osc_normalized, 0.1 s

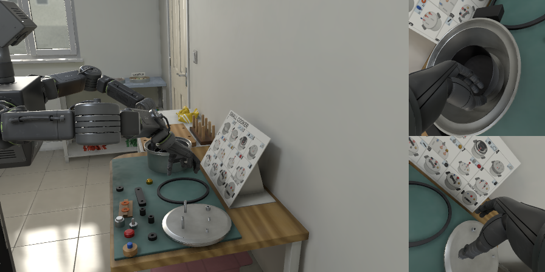R 564 -116 152, 0 0 -100, 100 0 0, 75, tips 13 -4 104, 20 83 105, 6 83 105, -8 34 55, -18 33 50. L 525 280 74, -27 10 -96, -90 32 29, 13, tips 13 -26 104, 20 -52 105, 5 -51 105, -8 -33 53, -18 -33 48. Base. Camera 375 -1097 624, 24 91 -33, 97 -26 0

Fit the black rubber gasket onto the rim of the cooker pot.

[0.000, 0.000, 0.000, 0.000, 0.000, 0.000, -0.86, 0.000, 0.000, 0.000, 0.000, 0.000, 0.000, 0.000, 0.000, 0.000, 0.000, 0.000, 0.000, 0.000, 0.000, 0.000, 0.000, 0.000, 0.000, 0.000, 0.000, 0.000, 0.68, 0.000, 0.000, 0.000, 0.000, 0.000, 0.000, 0.000, 0.000, 0.000, 0.000, 0.000, 0.000, 0.000, 0.000, 0.000, 0.000, 0.000, 0.000]
